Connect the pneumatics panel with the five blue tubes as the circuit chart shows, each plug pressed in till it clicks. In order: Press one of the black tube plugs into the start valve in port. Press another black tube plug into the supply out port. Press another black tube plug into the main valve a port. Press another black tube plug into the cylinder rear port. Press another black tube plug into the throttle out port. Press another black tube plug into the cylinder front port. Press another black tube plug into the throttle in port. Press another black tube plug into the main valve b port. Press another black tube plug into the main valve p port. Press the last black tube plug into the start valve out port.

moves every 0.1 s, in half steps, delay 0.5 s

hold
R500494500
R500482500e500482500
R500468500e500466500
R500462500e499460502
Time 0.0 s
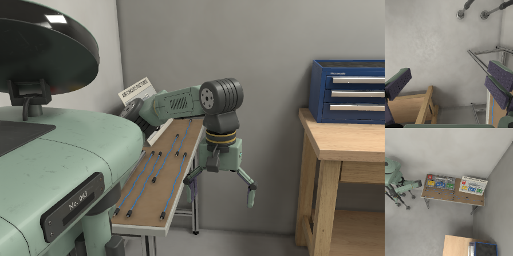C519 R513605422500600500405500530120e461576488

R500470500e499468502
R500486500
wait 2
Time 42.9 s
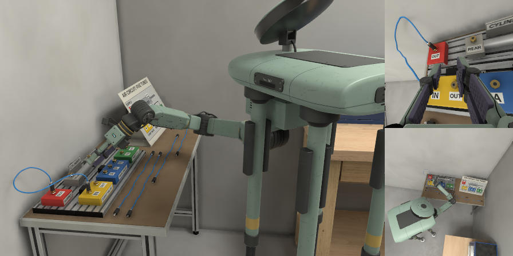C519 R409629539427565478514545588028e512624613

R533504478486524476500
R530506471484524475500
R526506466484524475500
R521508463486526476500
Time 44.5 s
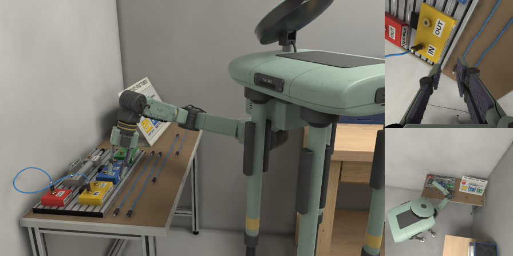C519 R432633520474594480592531523028e496613599

R500532479488518481500
R498532487491512488500
R498520495496506495500
hold
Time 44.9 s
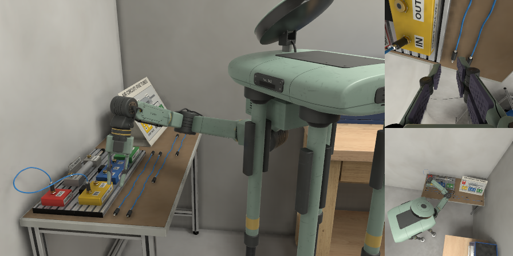C519 R433637512486595473599515502028e491616593

hold
R501520498500502500500
R499542497
R499548497500502500500
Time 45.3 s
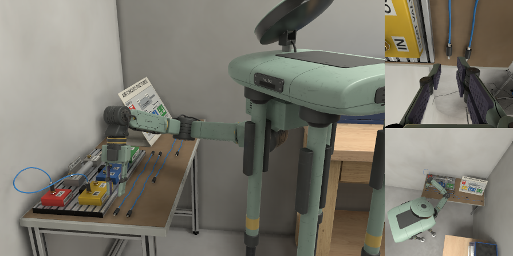C519 R433644507495594466599500487028e490621590

R500542500
R502534501502502501500
R500528500
R500520500
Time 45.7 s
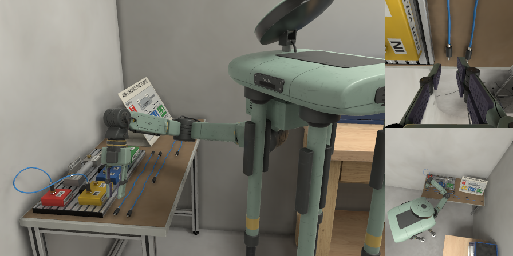C519 R433646506495594466599500486028e491623591

R500512500
R500506500
hold
R500504500500500500472
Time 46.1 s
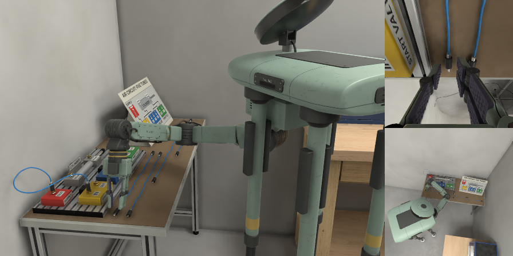C519 R433656506495594466599500484028e492628591

hold
hold
hold
hold
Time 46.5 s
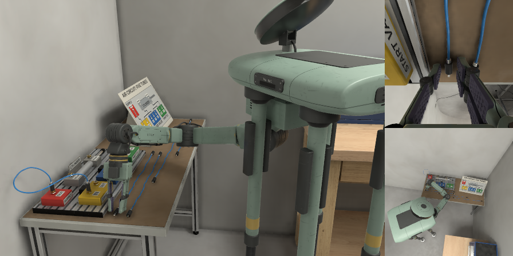C519 R433658506494594466599500484028e493629592

hold
hold
hold
hold
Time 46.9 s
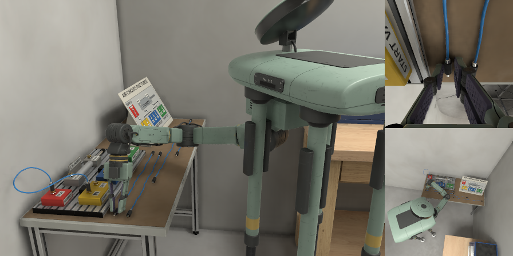C519 R433658506495594466599500484015e493629592

hold
R497482501
R498462503501498503500
R500456504508488509500e494476499
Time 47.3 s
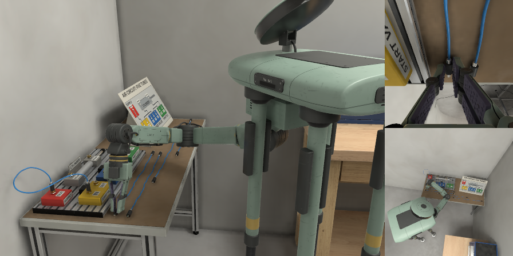C519 R433658506495594466599500484013e493629592

R500462504515478518500
R497466505518476522500
R497468510517476523500
R499470511515476522500
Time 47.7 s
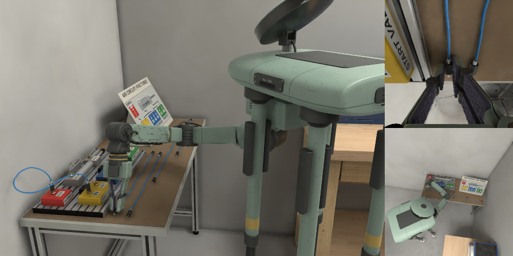C519 R433656506494594466599500484013e492628592

R497470514518474522500
R496472516518474522500
R496474516518476522500
R495474518517476523500
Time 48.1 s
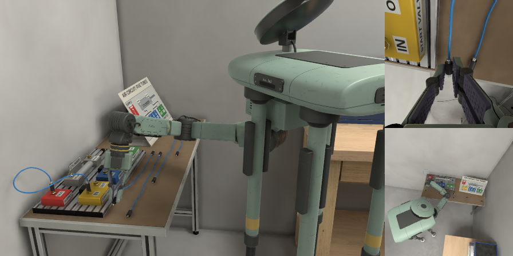C519 R432648507486596475599515500013e491622591

R494476519517476523500
R493478524518474522500
R492480526518474522500
R492482526515476522500
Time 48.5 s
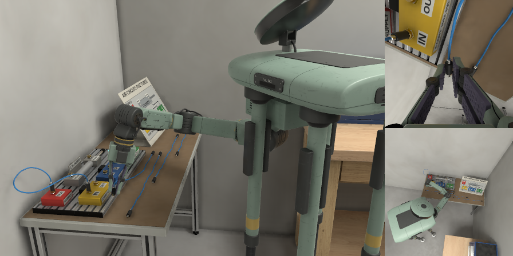C519 R432642511474595483593530521013e492615593

R492484526517476523500
R494484527518476522500
R493484528518474522500
R492488530517474523500
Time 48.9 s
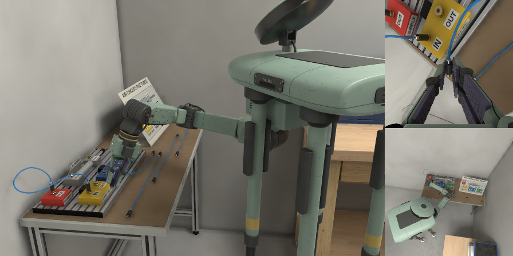C519 R430636515460591489581541543013e494610597

R490490529517476523500
R490490529517476523500
R492490530516476521500
R492492530516474521500
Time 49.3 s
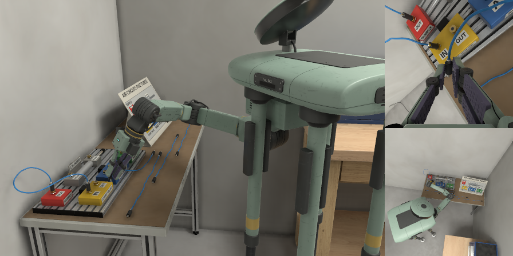C519 R429633521447584491564546562013e499608603

R491494532517474523500
R491496532517476523500
R491496532517476523500
R489496531517474523500
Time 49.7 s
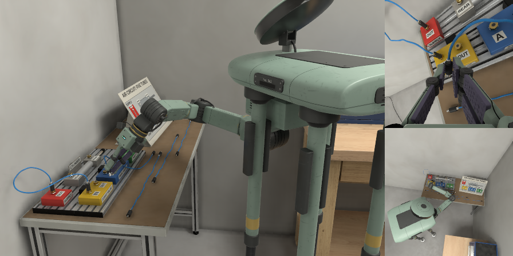C519 R427630527435575490542547578013e506608610

R490498534517474523500
R490500534516476521500
R490502534517476523500
R490502534517474523500
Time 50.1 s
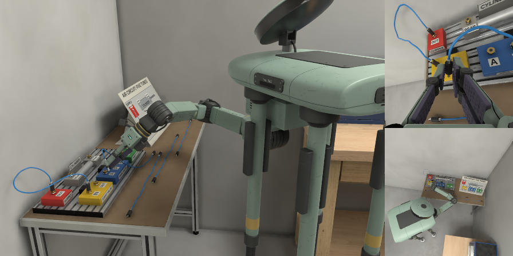C519 R425629534425565486519541589013e516611617

R489504535517474523500
R489506535517476523500
R490510534517476523500
R489512531518474522500
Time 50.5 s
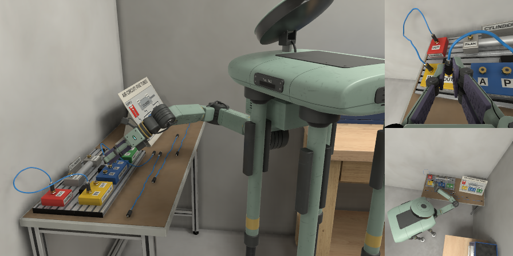C519 R422629541419554478495531595013e526615623

R489514531516476521500
R490522529512482516500
R491528527507490511500
R495528518502496504500
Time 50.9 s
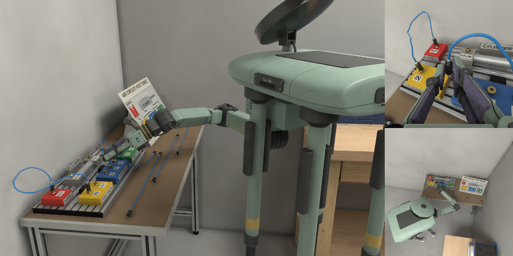C519 R420630549415543469473515595013e537619627

R497526510
R499516502
hold
hold
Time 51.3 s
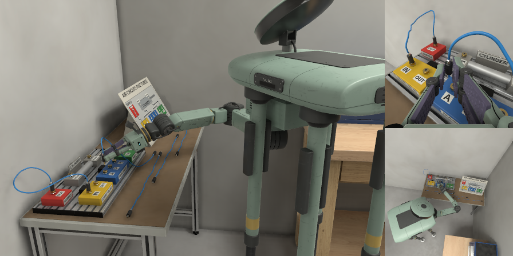C519 R417634555415535459457501590013e545618629

hold
R499506502
R499514502
R499516502
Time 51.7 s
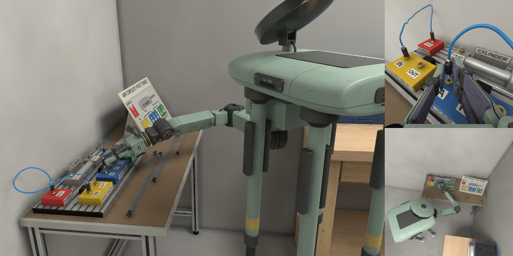C519 R417638557416534459456500590013e546620629

R500514500
R500514500e500498500
R500512500e500498500
R500508500501500498500e498502499
Re498502499
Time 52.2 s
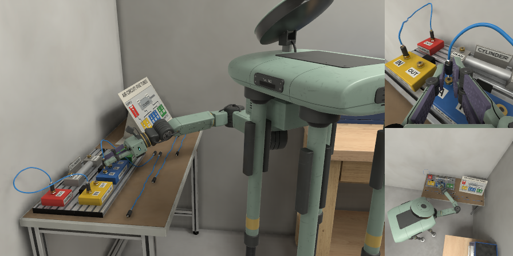C519 R417640557416534459456500590013e546621629

R500506500
hold
hold
R500514500
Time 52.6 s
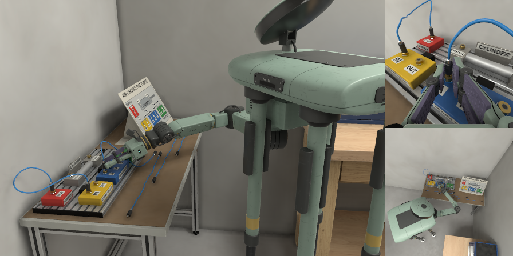C519 R417642557415534458456500590013e546622629

R498522499502500497500
R497526501
R497532501503500495500
R497530501
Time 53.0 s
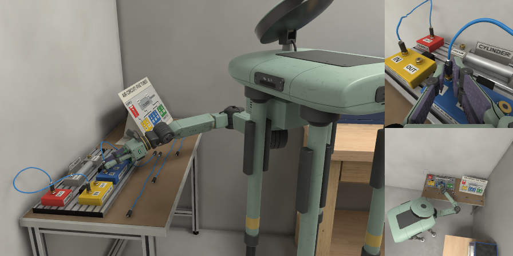C519 R417642557416534459456500590013e546622629

hold
R497514501501500494500
R499506502500500496500
R500504500
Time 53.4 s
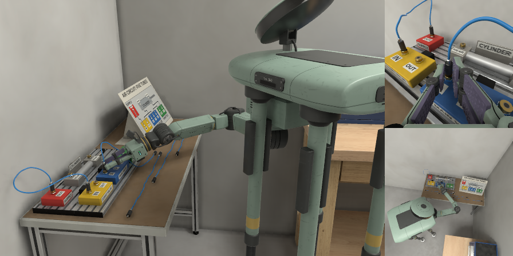C519 R417644557415533458456500590013e546624628

hold
hold
R500498500
R500494500
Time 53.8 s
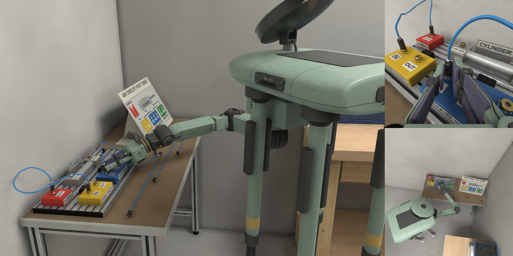C519 R417645557415533458456500590013e546625628

hold
hold
R500494500499500502515
hold
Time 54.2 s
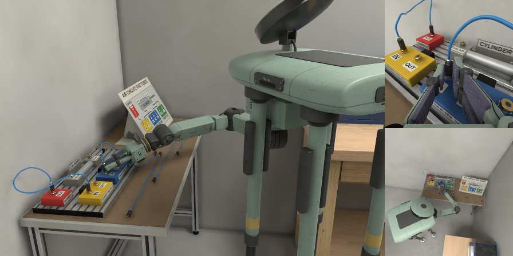C519 R417645557416534458456500590013e546624628

hold
hold
hold
hold
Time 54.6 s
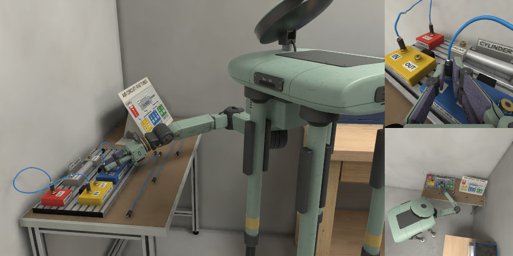C519 R417644557416535458456500590013e546623628

R509496505
R524486514e527478509
R536476522504500498500e539444513
R540470527508496493500
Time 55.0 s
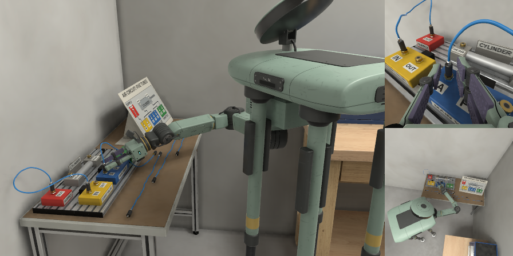C519 R417644557416534458456500590028e546623629

R539470533515494486508e531364502
R536476539519492479500e526384494
R532478541520490477500e521424491
R532478546523488476500e516460493
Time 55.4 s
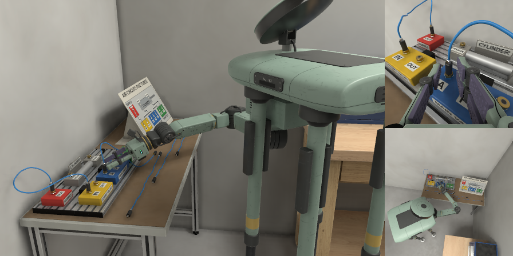C519 R419642558416534458456500590028e549621629

R531480550525488473500e510472494
R531484554525488473500e501474494
R528486555525486473500e495468493
R527490557525488473500e489468491
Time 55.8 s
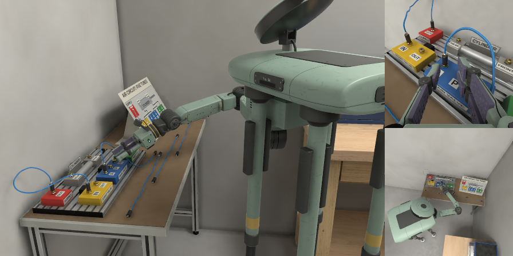C519 R427636566421546460452496588034e556598630

R527492559526488474500e485466489
R526492560526488474500e482464487
R525492562525488473500e477460484
R523496561525488473500e472476489
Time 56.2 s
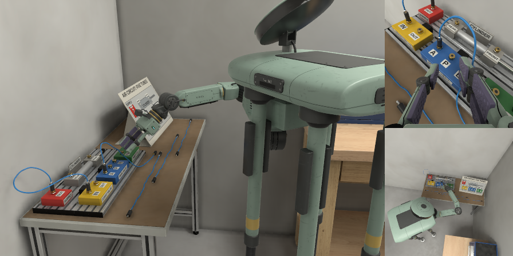C519 R434632577435567464444490582036e559590629

R522498563526488474500e467492493
R520500562526490474500e465490492
R519500564526490474500e465496494
R519500564526488474500e462502494
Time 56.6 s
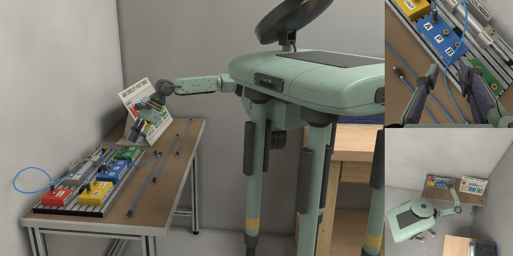C519 R440630589452583473435487574036e557583627

R519504564525490473500e459510495
R519506564526490474500e465506494
R518508565526488474500
R518508565527490472500
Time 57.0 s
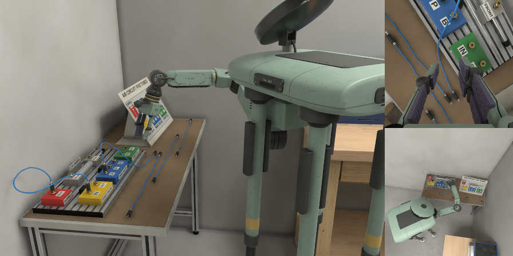C519 R445629603471595486426487566036e551579625

R515512563527490472500
R514520561526488474500
R512526555524490477500
R509530537518494485500
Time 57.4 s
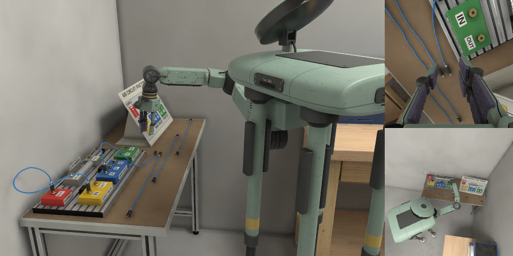C519 R449629616490599503418490557036e544580624

R504528518510496490500
R501518507
hold
hold
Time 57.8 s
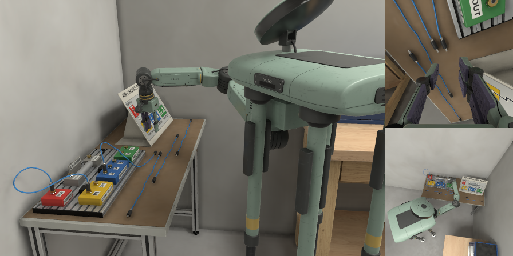C519 R452632630508597522412497548036e537577620

R501512487500492500486
R500526472500484500500
R498536467500478500500
R498542467500474500500
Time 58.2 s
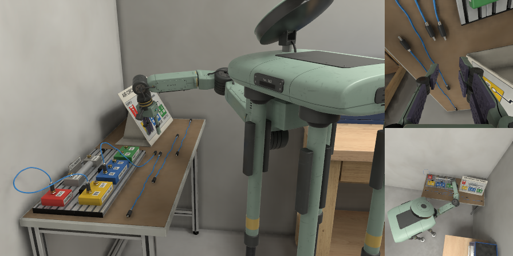C519 R453637635516594531411500545036e534578619

R500550472500474500500
R500552479500476500500
R499548486500480500500
R498538495499488502500
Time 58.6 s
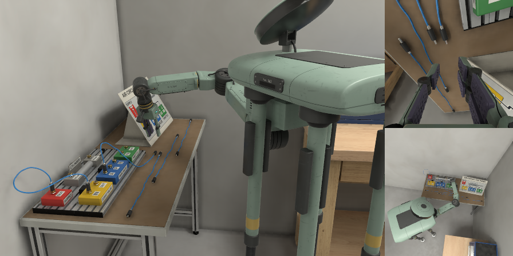C519 R453639632514594532408500540029e535579620

R501532498499494502500
R500526500
R500518500
R500514500
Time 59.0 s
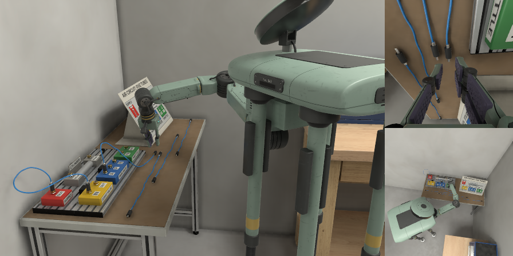C519 R453650626508594534402500522022e537582622

hold
hold
R502504501498500499478
hold
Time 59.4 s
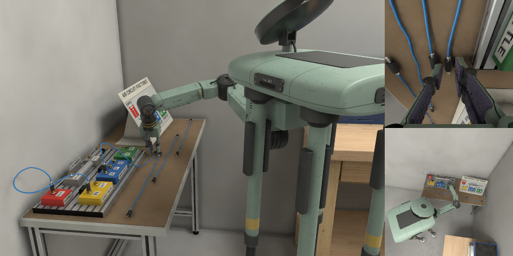C519 R453657625505594534401499516022e537586623

hold
R503504499501500498500
hold
hold
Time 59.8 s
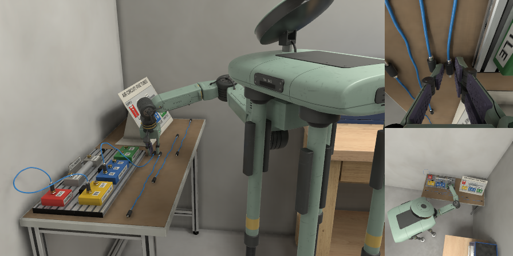C519 R453658625505594534401499516021e537586624

hold
hold
hold
hold
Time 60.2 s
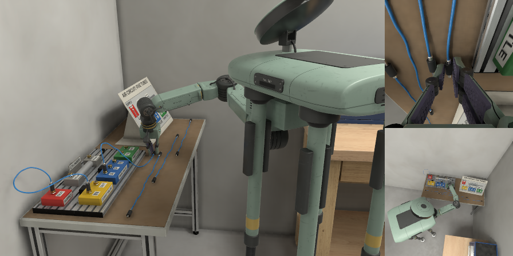C519 R453658625505594534401499516014e537586624

R503484499
R502460497498502499500
R497436489487506506500
R495426481476510514500
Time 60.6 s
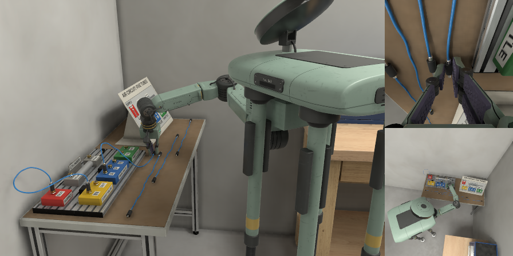C519 R453658625504594534401499516013e537586624

R489428471471514518500
R480434459470514520500
R470448448471512518500
R463458444470512517500
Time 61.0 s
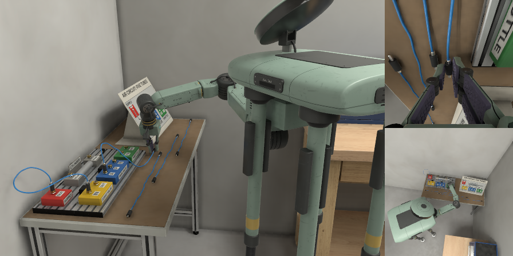C519 R453653625504594532401499517013e538584623

R457468441470514517500
R453474441471514518500
R450480442471512518500
R449484444470512520500
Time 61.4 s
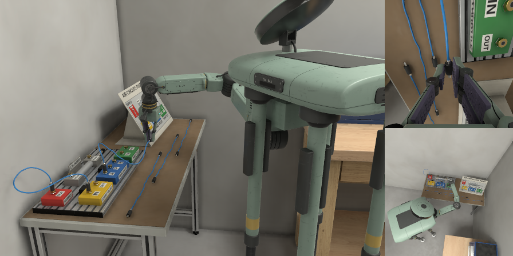C519 R450638617494599512404490527013e543582624

R446488444470512520500
R445490443470512520500
R442494444470514520500
R443496447470514520500
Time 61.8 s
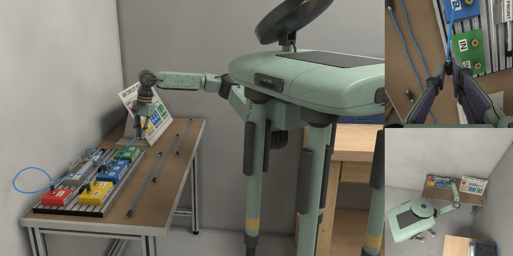C519 R440631604481598491409486539013e540585624

R443500447471512518500
R441500446470512520500
R439502445470514520500
R440504448470514520500
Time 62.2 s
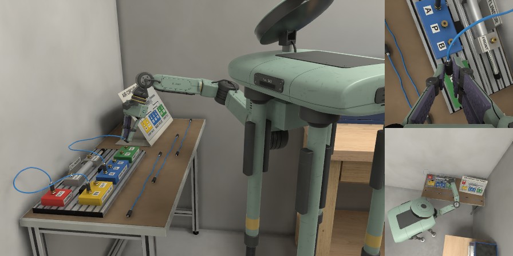C519 R429628592466590473415484551013e536592625

R438506447470514520500
R438508447470514520500
R439512449472514521500
R439514449472514521500
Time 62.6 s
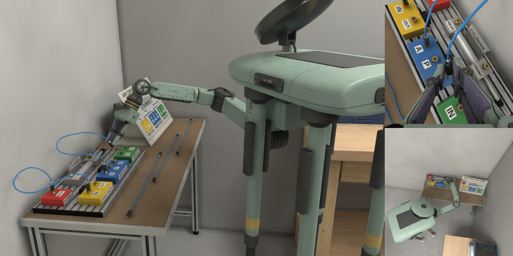C519 R416628580452577458423486562013e532601625

R438518451470514520500
R440522452473512519500
R448526459480510514500
R459528467488506509500
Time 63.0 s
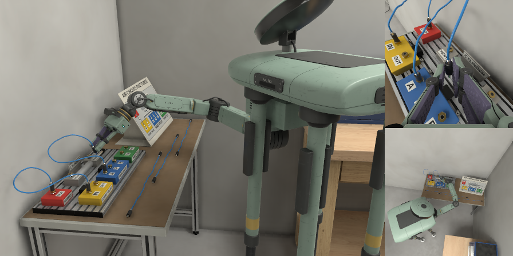C519 R403629568438559448431491572013e527611623

R472526480
R485524489499502502500
R495514497
R498504499500500500500
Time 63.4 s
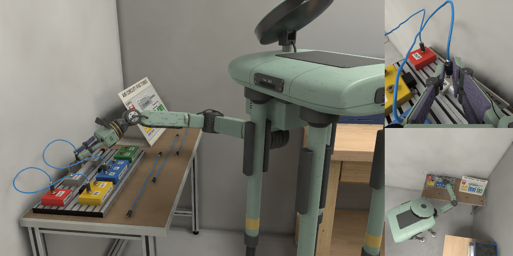C519 R390633557427539444439498579013e521624619

hold
R500500500
hold
hold
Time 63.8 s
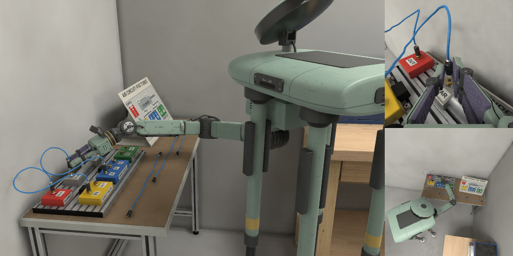C519 R385639553424534445441500581013e516629615

hold
hold
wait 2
R500504500
R499510502
